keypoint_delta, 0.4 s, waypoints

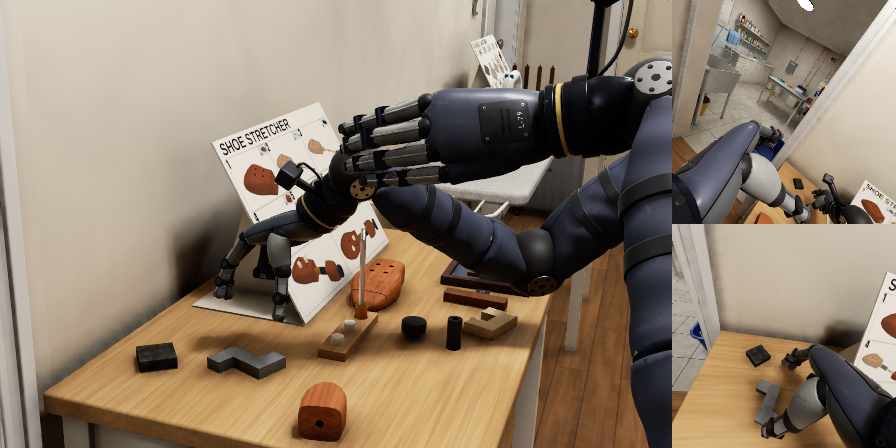R -102 423 1018, -24 94 -25, -75 -1 66, 86, tips 15 -4 125, 24 97 126, 7 97 125, -10 40 66, -22 39 59. L 68 148 756, -46 36 81, 88 7 47, 96, tips 15 12 123, 21 -106 124, 4 -106 125, -13 -107 122, -28 -104 102. Base. Camera 518, 1 30 95, 100 -2 0

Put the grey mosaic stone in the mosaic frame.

R495558497493498498502500494t500500500i500500500m500500500r500500500l500500500 L501500500499499501499499501 B500500500
